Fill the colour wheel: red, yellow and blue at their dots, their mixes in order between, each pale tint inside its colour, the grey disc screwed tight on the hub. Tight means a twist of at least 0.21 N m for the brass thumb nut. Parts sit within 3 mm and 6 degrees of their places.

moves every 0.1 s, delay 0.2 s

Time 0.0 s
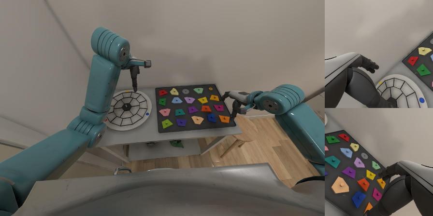C556 R579611323500600500493500600096t515488623i524605624m506606625e618586241 L470585345500600500507500400096t515512623i521394624m504394625e436588284 E496555

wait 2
Ri501500500
Ri502500500m501500500
Rm502500500
Rm502500500
hold
Ri501500500
hold
Ri500498501 Lm500501500
R501505502500497500500t500505501i500491501m500494500 L500507494498500499500t500494501i500506501m500506500e494503497
R502513504500491500500t500511501i500486501m500488500 L501519484495499497500t500489501i500511501m500512500e485508491
R502520505500486500500t500511501i500488500m500488500 L500533473492498494500t500489501i500512501m500512500e475513484
R502522506500483500500t500513500i500490500m500488500 L500545463489497492500t500488500i500512500m500512500e467516477
R503523507500483500500t500512500i500489500m500488500 L499550455486495491500t500488500i500511500m500511500e470521469
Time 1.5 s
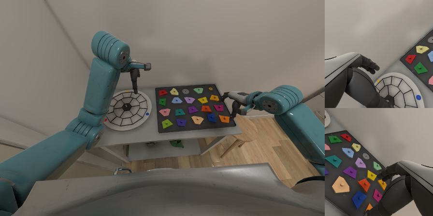C556 R579615324500600500485500599085t515496624i524594626m506598625e618585239 L470590340503600496507495400086t515504624i521403626m504402625e431591281 E496555

R504522507500484500500t500512500i500488500m500488500 L498549451485493491500t500489501i500506501m500504500e482526461
R503516505501489500500t500512500i500489500m500488500 L497546448486492491500t500498500i500501500m500501500e490529454
R502507502501495500500t500511500i500488500m500488500 L495543446486490491500t500497500i500502500m500502500e492527448
Rt500510500i500489500m500488500 L492540444486486492500t501483498i500512499m500507499e492523444
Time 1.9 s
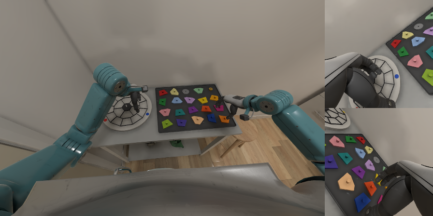C556 R581624327500600500462500593057t515510624i524580626m506583625e620584240 L470610320516596478513475404063t515491625i521414626m504413625e422602265 E496555

Rt500509500i500494500m500495500 L488537443486483494500t500500499i500500499m500503500
Rt500504500i500497500m500495500 L485535442486481495500t500496500i500503500m500503500
Rt500503500m500497500 L483532441486479497500t499509500i500495500m500499500
Rt500499500i500498500m500499500 L500501499499500500500m500499500
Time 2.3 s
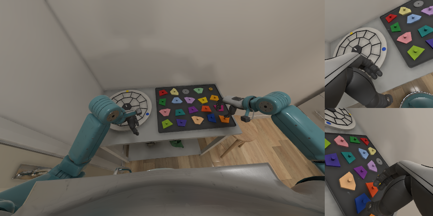C556 R581625327500600500460500592035t515520624i524569626m506572625e620584240 L468625299531589466526457413048t516482624i521421625m504417625e419609246 E496555

Rt500504499i500497499m500498499
Lt500502500
hold
hold
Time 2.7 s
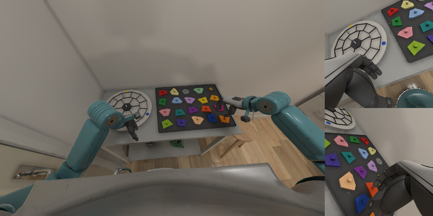C556 R581625327500600500460500592031t515523624i524567625m506570625e620584240 L468626298532588465528456415059t515490624i521416625m504416625e419609245 E496555

Rt500504500i500499500m500498500 L500500500 B502498500
Rt500498501i500502501m500501501 B508489500
Rt500502500i500500501m500499500 B516475500
Rt500498501i500502501m500501501 L503500502500500500500 B523464500
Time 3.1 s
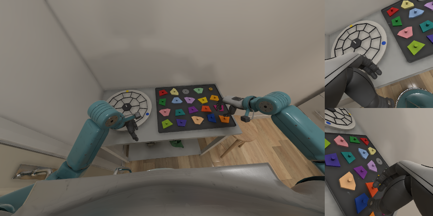C556 R581625327500600500460500592025t515527624i524566625m506568625e620584240 L468626298532588465528456414060t515491624i521416625m504416625e419609245 E496555

Rt500499500i500501500 B526461500
B524466500
B516477500
B506491500
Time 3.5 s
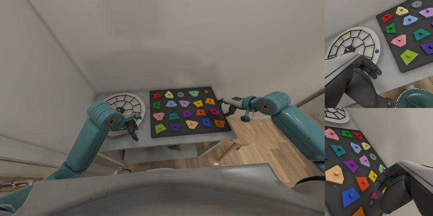C556 R580625327500600500460500592027t515526624i524567626m506568626e619584239 L467625298532588465528456414060t515491624i521416625m504416625e418609244 E496555

hold
hold
hold
hold
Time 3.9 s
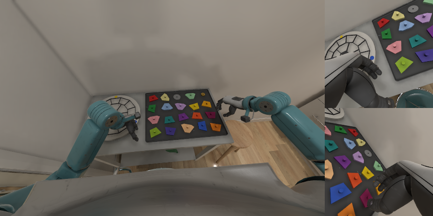C556 R581625327500600500460500592028t515525624i524568626m506569626e619584240 L468625298532588465527456414060t515491624i521416625m504416625e418609245 E496555

hold
hold
L499500500
hold
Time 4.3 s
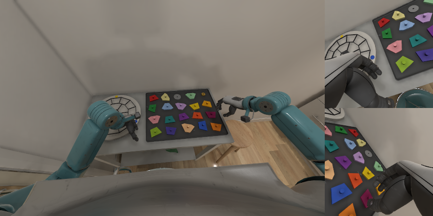C556 R581625327500600500460500592028t515525624i524568626m506569626e619584240 L468625298532588465527456414060t515491624i521416625m504416625e418609245 E496555

hold
hold
B500500502
B500500508
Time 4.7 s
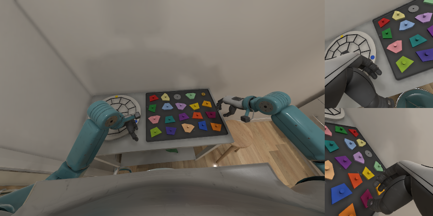C556 R581625327500600500460500592028t515525624i524568626m506569626e620584240 L468625298532588465527456414060t515491624i521416625m504416625e418609245 E496555

B500500517
B500500526
B500500533
B500500541
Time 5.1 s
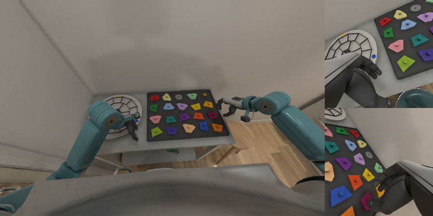C556 R581625327500600500460500592028t515525624i524568626m506569626e619584241 L468625298532588465527456414060t515491624i521416625m504416625e418609244 E496555

B500500548
B500500555
B500500561
B499500566
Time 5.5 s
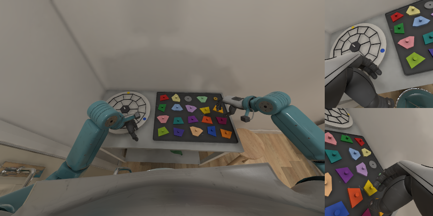C556 R581625327500600500460500592028t515525624i524568626m506569626e620584240 L468625298532588465527456414060t515491624i521416625m504416625e418609245 E496555

B499500570
B500501575
B500500578
B500500580
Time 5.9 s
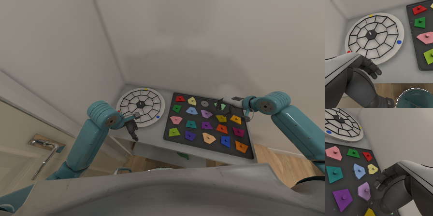C556 R581625327500600500460500592028t515525624i524568626m506569626e620584240 L468625298532588465527456414060t515491624i521416625m504416625e418609245 E496555

B500500581
B500500582
B500500582
B500500581
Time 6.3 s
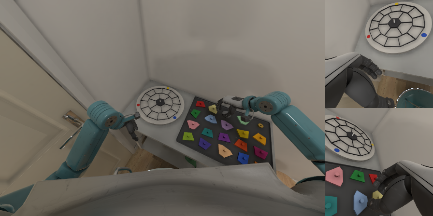C556 R581625327500600500460500592028t515525624i524568626m506569626e620584240 L468625298532588465527456414060t515491624i521416625m504416625e418609245 E496555

B500500578
B500500575
B499500572
B499501567
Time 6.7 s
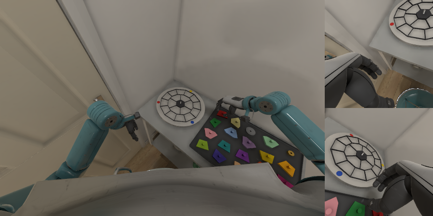C556 R581625327500600500460500592028t515525624i524568626m506569626e620584240 L468625298532588465527456414060t515491624i521416625m504416625e418609245 E496555

B500501562
B500500556
B500500549
B500500542
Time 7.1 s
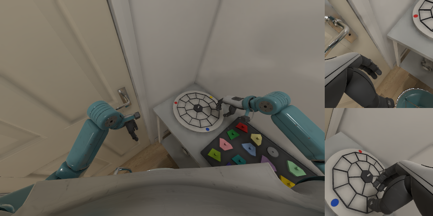C556 R581625327500600500460500592028t515525624i524568626m506569626e620584240 L468625298532588465527456414060t515491624i521416625m504416625e419609245 E496555

B500500535
B500500527
B500500519
B500500510
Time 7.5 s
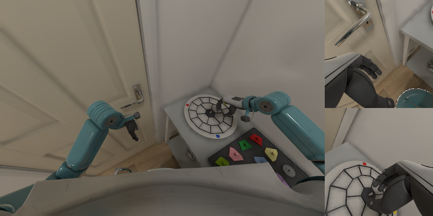C556 R581625327500600500460500592028t515525624i524568626m506569626e620584240 L468625298532588465527456414060t515491624i521416625m504416625e419609245 E496555

hold
hold
E499500
E486499
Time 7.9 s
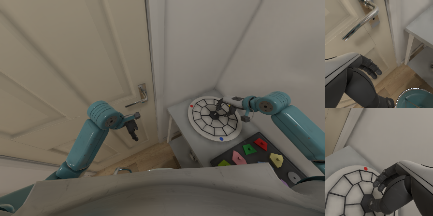C556 R581625327500600500460500592028t515525624i524568626m506569626e620584240 L468625298532588465527456414060t515491624i521416625m504416625e419609245 E496555

E461498
E428496
E397495
E371493
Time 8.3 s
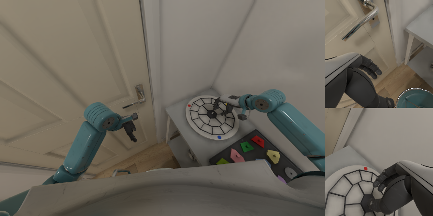C556 R575625332500600500455500589028t515525624i524568626m506569626e619584246 L464626296534588467532456416060t515491624i521416625m504416625e418609240 E493555

E356493
E352492
E360493
E380494
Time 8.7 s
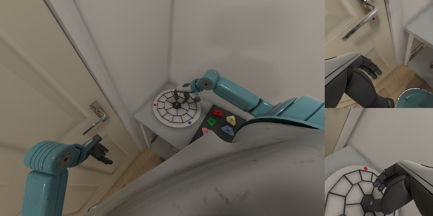C554 R517625355500600500417500556028t515525624i524568626m506569626e596584302 L437626270546588488569456442060t515491624i521416625m504416625e423610199 E464554

E409495
E445497
hold
hold
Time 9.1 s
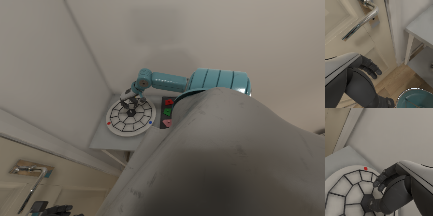C553 R449626346500600500400500505028t515525624i524568626m506569626e544585342 L425627231545588513589456487060t515491624i521416625m504416625e451610164 E432552

hold
hold
hold
hold
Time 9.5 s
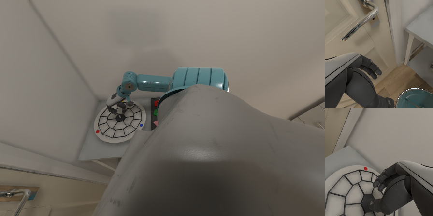C552 R438626340500600500400500496028t515525624i524568626m506569626e534585345 L425627224544588518590456495060t515491624i521416625m504416625e457610159 E427552

R509504509
R519508519
R529512529500502500500
R536514535500505500500
R542517540500508500500e534493488
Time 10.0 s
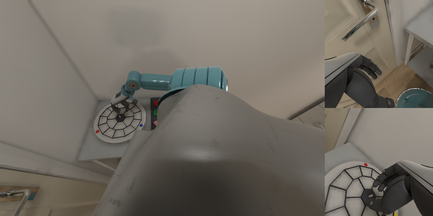C552 R443628346500600500400500496028t515525624i524568626m506569626e538583346 L425627224544588518590456495060t515491624i521416625m504416625e457610159 E427552

R545519544500509500500e531497484
R547520546500510499500
R547519546500510499500
R547519545500510499500
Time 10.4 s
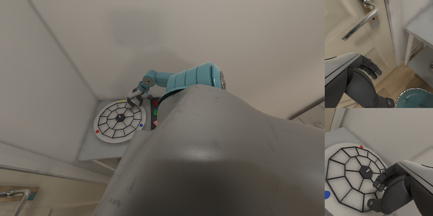C552 R461635363499600500400499507028t515525624i524568626m506569626e552579341 L425627224544588518590456495060t515491624i521416625m504416625e457610159 E427552

R546519545501510500500
R543522542501510500500
R539524537501509499500
R527525526501506499500
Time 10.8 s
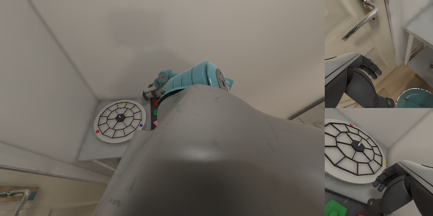C552 R481644382499600500402499522028t515525624i524568626m506569626e559579336 L425627224544588518590456495060t515491624i521416625m504416625e457610159 E427552

R515526515
R505517506
R501506502
hold
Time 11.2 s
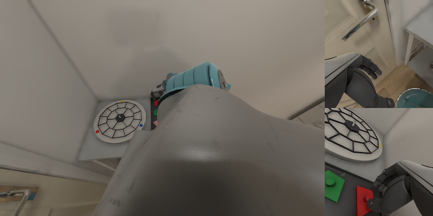C552 R491654391500600500404500529028t515525624i524568626m506569626e557582334 L425627224544588518590456495060t515491624i521416625m504416625e457610159 E427552

hold
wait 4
R499500500
hold
hold
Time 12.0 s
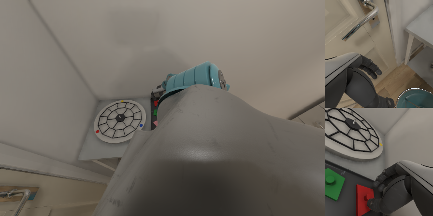C552 R491655392500600500404500529028t515525624i524568626m506569626e557583334 L425627224544588518590456495060t515491624i521416625m504416625e457610159 E427552

hold
R500501500
R501503500
R501505500
R501506500
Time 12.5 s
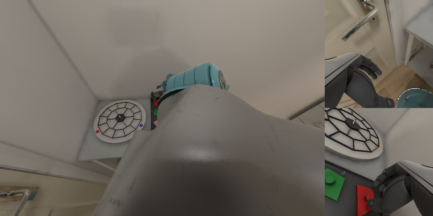C552 R491655392500600500404500528028t515525624i524568626m506569626e556583334 L425627224544588518590456495060t515491624i521416625m504416625e457610159 E427552

R501506500
R501506500
R500506500
R500506500
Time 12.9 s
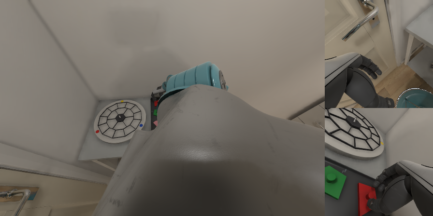C552 R492657392500600500404500529028t515525624i524568626m506569626e556584334 L425627224544588518590456495060t515491624i521416625m504416625e457610159 E427552

R500506500
R500506500
R500506500
R500506500
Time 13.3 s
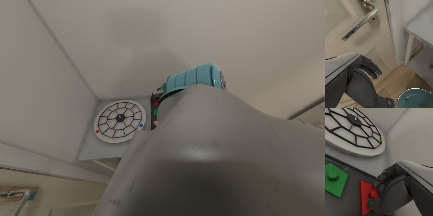C552 R492660392500600500404500529028t515525624i524568626m506569626e554586334 L425627224544588518590456495060t515491624i521416625m504416625e457610159 E427552

R500506500
R500506500
R500505501
R500500500
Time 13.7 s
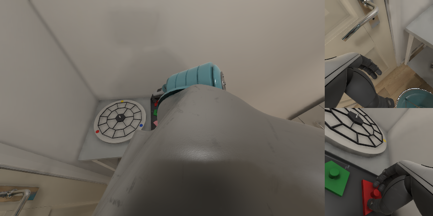C552 R492662392500600500404500528028t515525624i524568626m506569626e553587334 L425627224544588518590456495060t515491624i521416625m504416625e457610159 E427552

Ri500501500
Rm501500500
hold
hold
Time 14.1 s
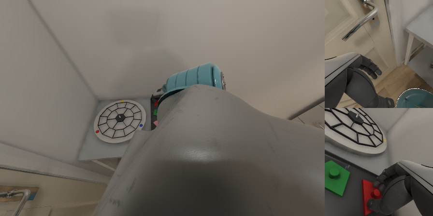C552 R491663392500600500404500528028t515525624i524568625m507568626e553587334 L425627224544588518590456495060t515491624i521416625m504416625e457610159 E427552

hold
R500500501499500500500t500501500i500498500m500498499
R500499501t500504500i500495500m500495500
hold
Rt500504500i500495500m500495500
Rt500504500i500495500m499495500
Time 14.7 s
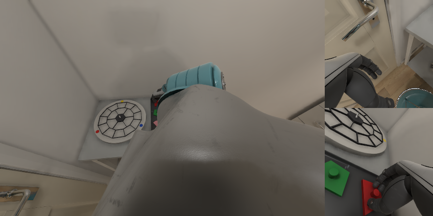C552 R491662392500600500404500529023t515527624i524565625m507565625e552587334 L425627224544588518590456495060t515491624i521416625m504416625e457610159 E427552

Ri500495500m500495500
Rt500503500i500495500m500495500
Rt500504500i500495500m500495500
Ri500494500m500495500
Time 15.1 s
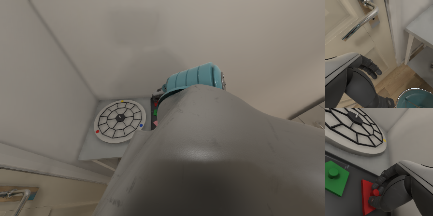C552 R491662392500600500404500528013t516531624i524559626m507559625e553587334 L425627224544588518590456495060t515491624i521416625m504416625e457610159 E427552

Rt500499500i500496500m500495500
Rt500502499i500498499m500499499
Rt500507498i499498498m499499498
Rt501512497i499497498m499498498
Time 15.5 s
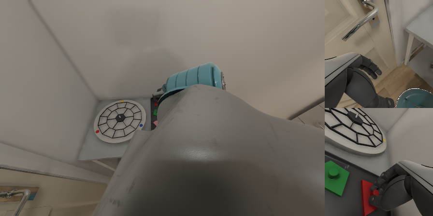C552 R491662392500600500404500528008t515531625i524555626m507554626e553587334 L425627224544588518590456495060t515491624i521416625m504416625e457610159 E427552

R500498500t501511497i499496498m500496498
R500490500
R500481499500501500500i499495498
R495470496500502500500
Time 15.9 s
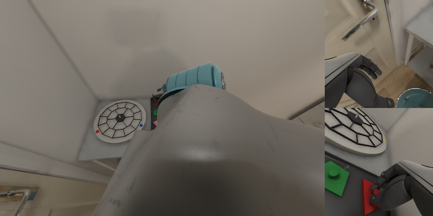C552 R491662392500600500404500529005t516535624i524555625m506555625e553587334 L425627224544588518590456495060t515491624i521416625m504416625e457610159 E427552

R488464492500504500500
R473468483499510500500
R458477473499516500500e500503498
R449488467500521500500e486523491
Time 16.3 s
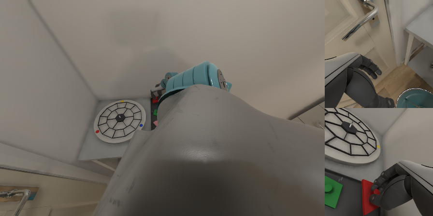C552 R488649390500600500406500533005t516535624i524555625m507555625e558581335 L425627224544588518590456495060t515491624i521416625m504416625e457610159 E427552

R446495465500524500500e472538484
R445498466500524501500e460544481
R445499466500524501500
R445500466500524500500
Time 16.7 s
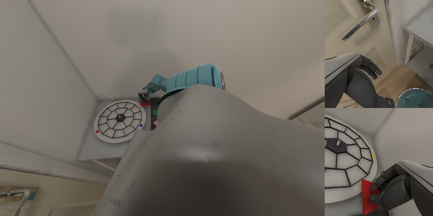C552 R464644374500600499423501563005t516535624i524555625m507555625e548594329 L425627224544588517590456495060t515491624i521416625m504416625e457610159 E427552

R445499466500524500500
R445499466501524500500
R446499466501524500500
R446499466500523500500
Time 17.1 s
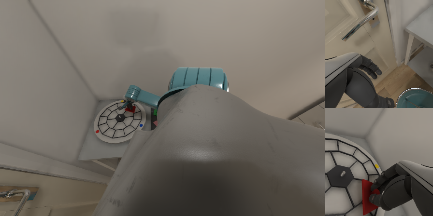C552 R443644361500600499446501584005t516535624i524555625m507555625e530606322 L425627224544588517590456495060t515491624i521416625m504416625e457610159 E427552

R445500465500523500500e432499476
R445501464500523500500e435487490
R448503466500521500500e438479497
R457510473501516500500e448480492
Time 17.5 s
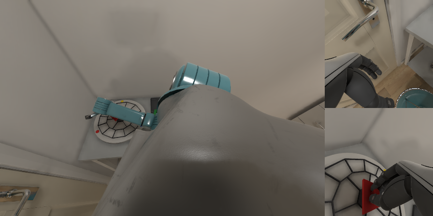C552 R417644345500600499481501598005t516535624i524555625m507554625e494608310 L425627224544588517590456495060t515491624i521416625m504416625e457610160 E427552

R466518479500511500500
R481522487
R493521495
R500514500500500500500
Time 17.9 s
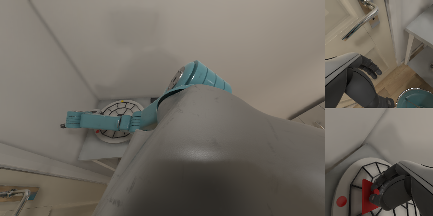C552 R403650336500600499499501600005t516535624i524555625m507554625e478602306 L425627224544588517590456495060t515491624i521416625m504416625e457610159 E427552

R500505500
hold
R500500500500500501500
hold
